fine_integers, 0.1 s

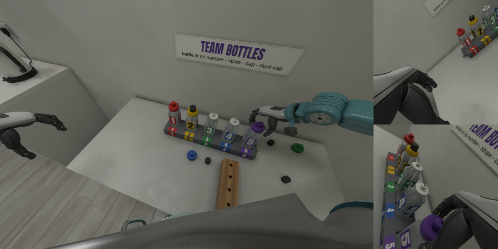R 392 -377 192, -1 0 -100, 97 24 -1, 63, tips 15 7 124, 21 85 125, 4 86 125. L 397 373 293, 0 0 -100, -90 43 0, 85, tips 15 3 124, 21 -97 125, 4 -97 125. Base. Camera 127 -13 622, 61 -11 -78, -18 -98 0
39210,-37663,19227,-19370,-24637,96,6320,1535,737,12434,2098,8533,12537,372,8582,12514,39714,37300,29288,16765,-26561,59,8474,1517,312,12441,2104,-9670,12549,421,-9654,12525,0,0,0

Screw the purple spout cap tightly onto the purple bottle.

39312,-37766,19321,-15678,-27236,48,6329,1549,782,12436,2095,8554,12537,373,8632,12512,39723,37296,29285,16765,-26563,51,8450,1546,281,12482,2099,-9676,12546,421,-9714,12524,-5,5,-1
